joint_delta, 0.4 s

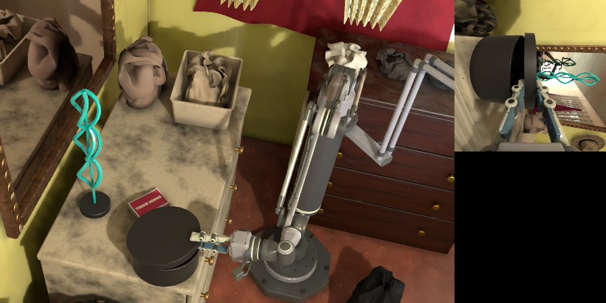R joints -35 75 139 -80 84 0, 635 167 118, 65 -74 -18, 11 -14 98, 19. Camera 1225 914 1466, -46 -52 -72, -81 58 9

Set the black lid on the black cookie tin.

R497503502500503501513
